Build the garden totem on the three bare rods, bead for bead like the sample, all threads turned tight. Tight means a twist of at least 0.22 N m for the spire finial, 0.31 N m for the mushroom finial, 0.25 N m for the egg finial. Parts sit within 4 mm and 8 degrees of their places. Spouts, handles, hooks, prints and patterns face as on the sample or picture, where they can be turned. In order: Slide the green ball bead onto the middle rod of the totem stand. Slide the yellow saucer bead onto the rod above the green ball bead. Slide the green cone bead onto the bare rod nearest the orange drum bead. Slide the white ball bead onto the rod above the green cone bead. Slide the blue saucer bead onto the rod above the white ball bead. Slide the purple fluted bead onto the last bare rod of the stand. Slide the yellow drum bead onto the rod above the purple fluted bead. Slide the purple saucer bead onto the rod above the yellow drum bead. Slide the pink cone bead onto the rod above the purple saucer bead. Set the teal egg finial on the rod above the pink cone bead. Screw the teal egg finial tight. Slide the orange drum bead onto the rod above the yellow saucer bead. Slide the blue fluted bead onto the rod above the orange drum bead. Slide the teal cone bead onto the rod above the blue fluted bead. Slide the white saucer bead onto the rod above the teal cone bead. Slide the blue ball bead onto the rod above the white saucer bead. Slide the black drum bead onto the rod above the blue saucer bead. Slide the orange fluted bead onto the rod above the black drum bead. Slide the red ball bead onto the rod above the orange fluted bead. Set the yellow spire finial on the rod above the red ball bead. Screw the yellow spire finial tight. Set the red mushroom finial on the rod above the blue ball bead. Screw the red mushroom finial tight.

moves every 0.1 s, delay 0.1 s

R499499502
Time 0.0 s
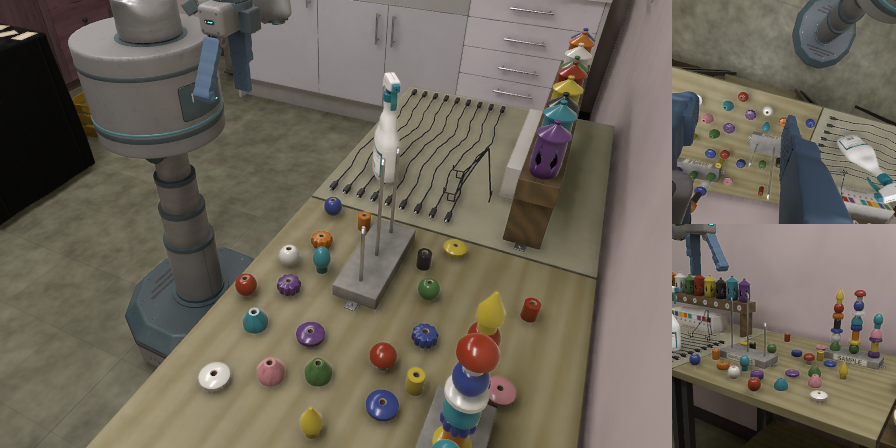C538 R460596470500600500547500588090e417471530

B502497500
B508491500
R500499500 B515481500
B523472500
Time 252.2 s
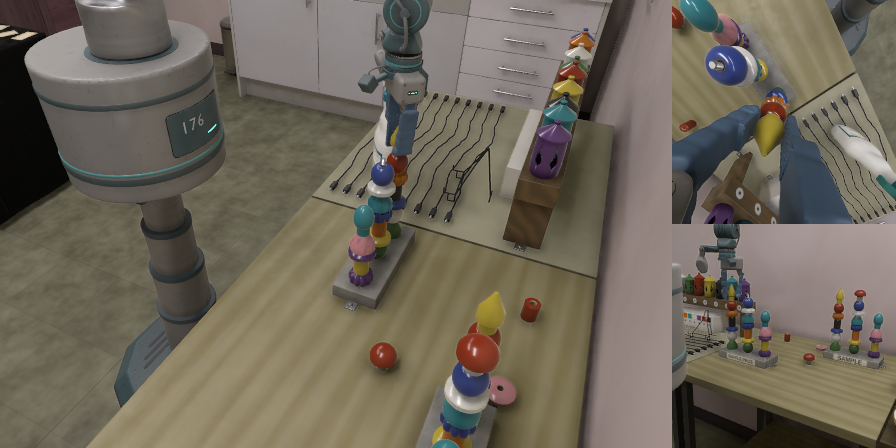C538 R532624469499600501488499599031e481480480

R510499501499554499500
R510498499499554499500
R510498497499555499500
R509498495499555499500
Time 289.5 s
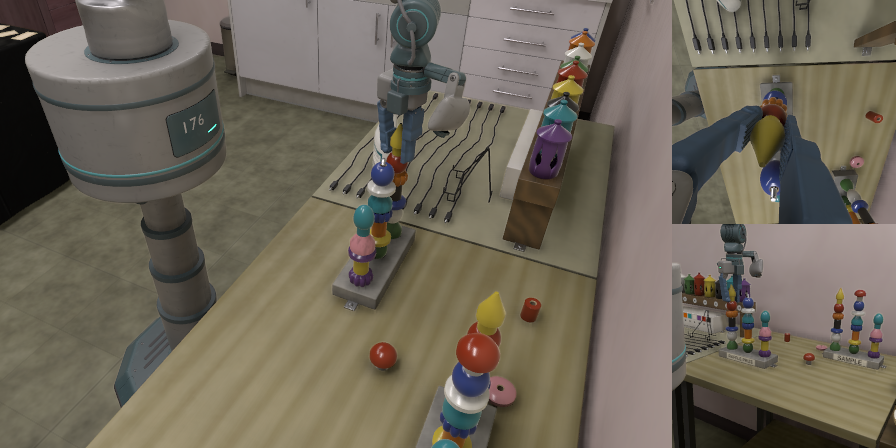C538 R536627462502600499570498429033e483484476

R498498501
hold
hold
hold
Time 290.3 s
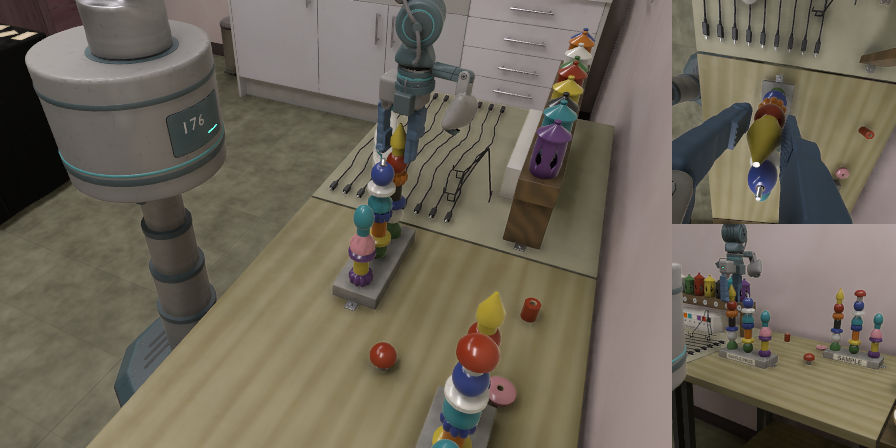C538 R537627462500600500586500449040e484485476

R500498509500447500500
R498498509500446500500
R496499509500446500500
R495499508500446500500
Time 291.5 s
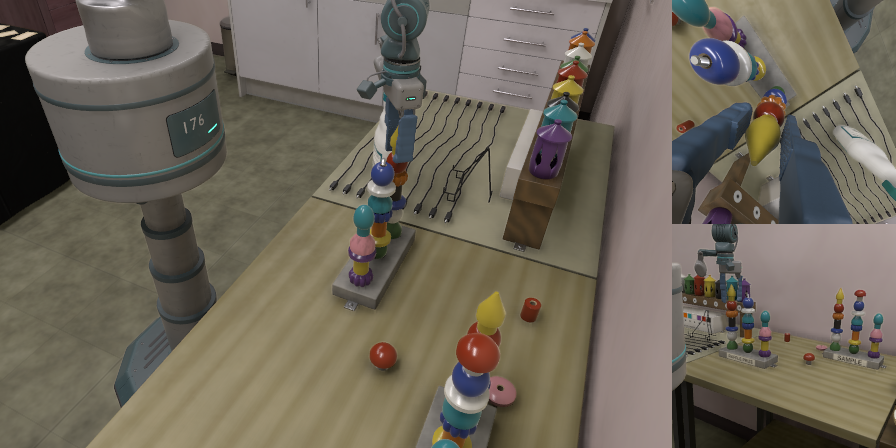C538 R531627470500600500469500595040e482481480

R491498494500446500500
R493498492500446500500
R494499492500446501500
R496499491500446501500
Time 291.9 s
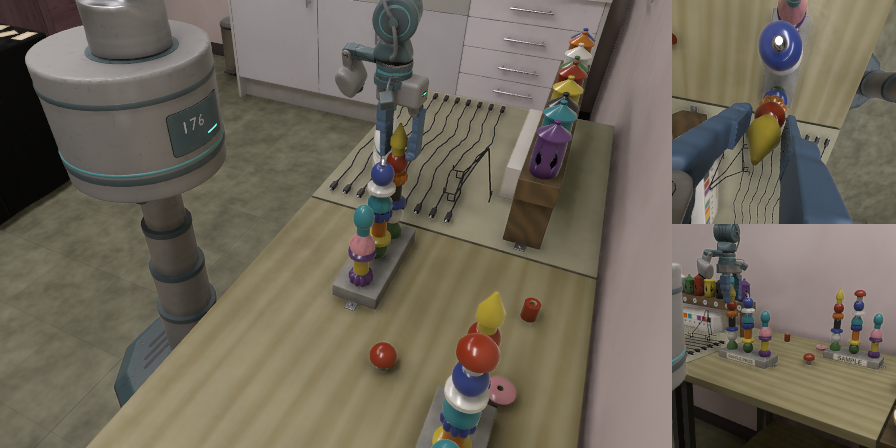C538 R528627467500600500410500543040e481480478

R498499490500446500500
R500499491500448499500
R501499493499455499500
R502498495499465500460
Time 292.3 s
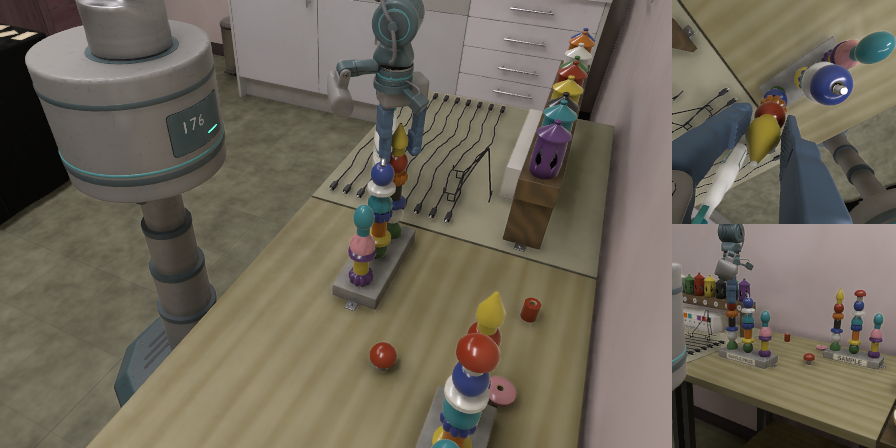C538 R528627463500600501406500467040e481481476

R502498497500480500500
R501499500
R499499500
hold
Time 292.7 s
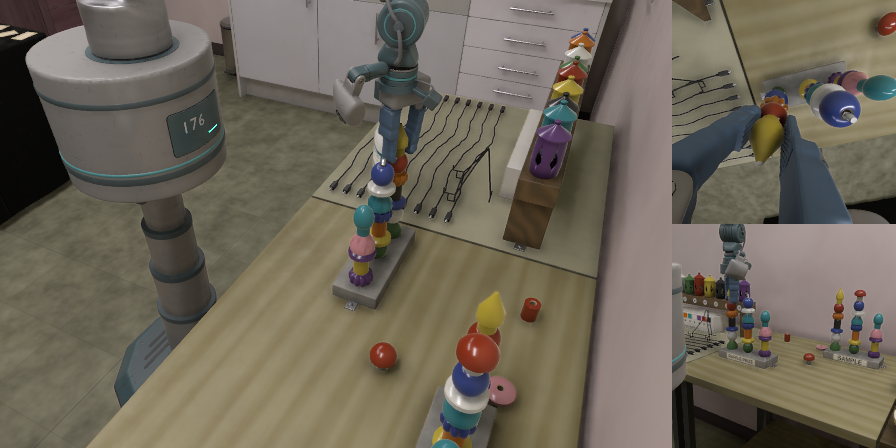C538 R529627462498600499417498445030e481481476

hold
hold
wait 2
R497499502501513497500
R496499504501527497500
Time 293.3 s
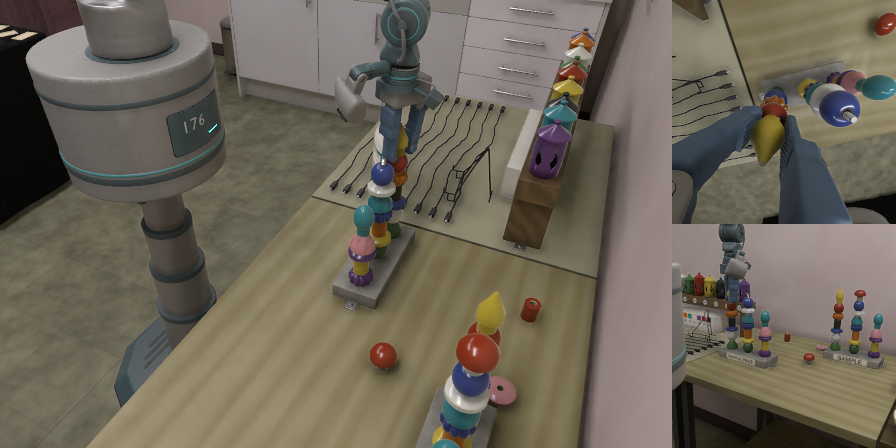C538 R529627462498600498416497446029e481482476

R495499506502541497500
R496500508503552497500
R497500509502558498500
R499500509502558497500
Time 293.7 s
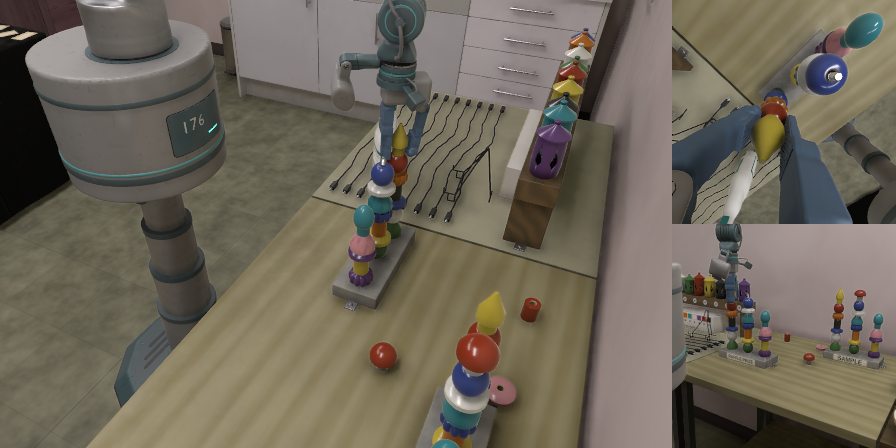C538 R529627465499600498400499503030e481481478

R500500509501558499500
R502500508501558499500
R503501507500558499500
R503500505500558500500
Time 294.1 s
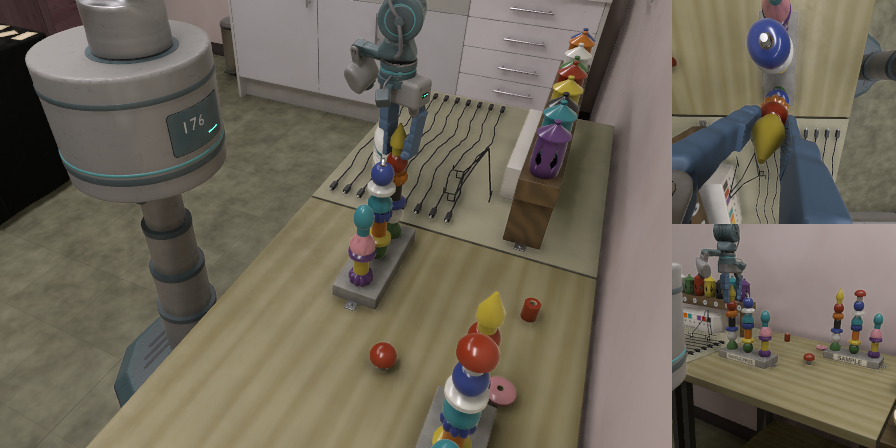C538 R530627468500600500433500574029e481481479

R504500504500558500500
R505500503500558499500
R505500502501558500500
R505500500501558500500
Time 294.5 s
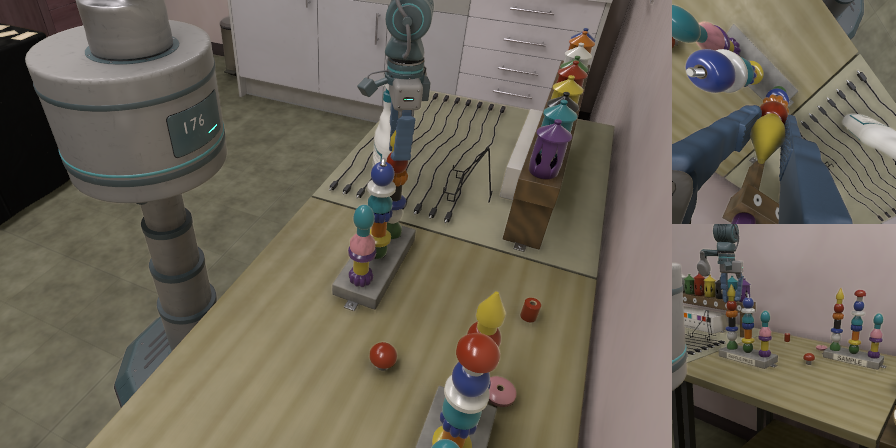C538 R534627469500600500507500600030e483482480

R505500499500558500500
R505500497500558500500
R503500497500559500500
R503500495499557500500
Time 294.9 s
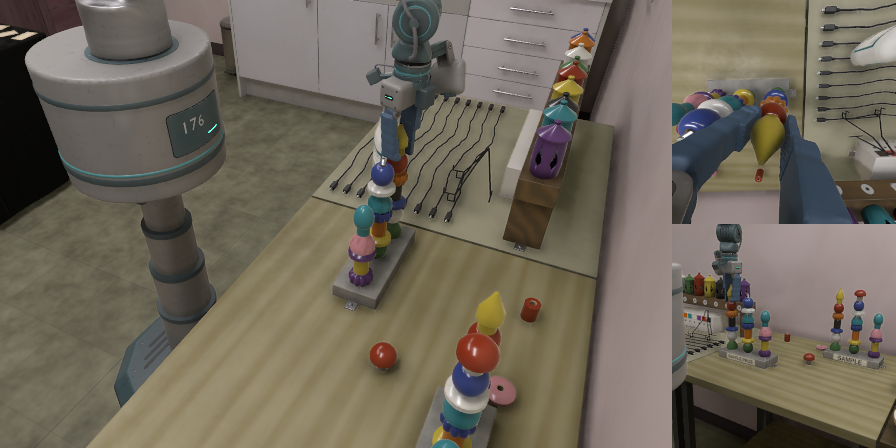C538 R536627467500600501577499564029e484484479

R502499495499549500500
R501499496500540500500
R500499497499535501500
R499499496499532502500
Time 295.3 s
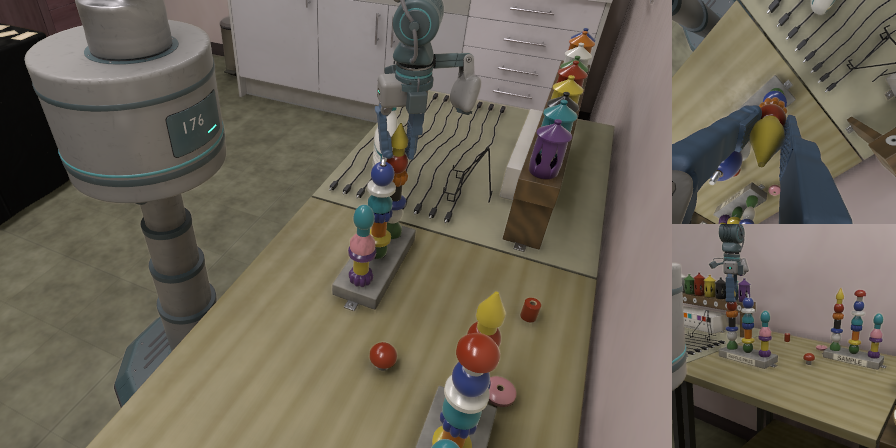C538 R537627465502600501600498505029e484484478

R499499497499530502500
R499499497499530502500
R498499496500530501500
R497499496500530502500
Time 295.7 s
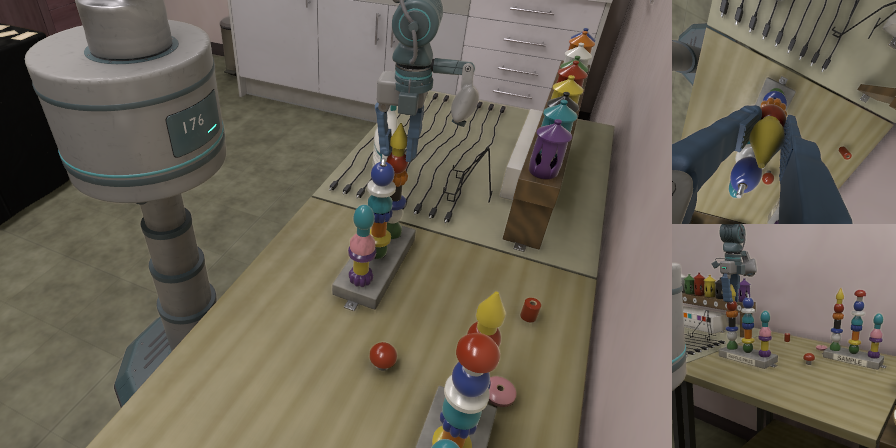C538 R537627464503600500594498466029e483484477

R497499497500530503500
R496499497500529504500
R497499498501519504500
hold
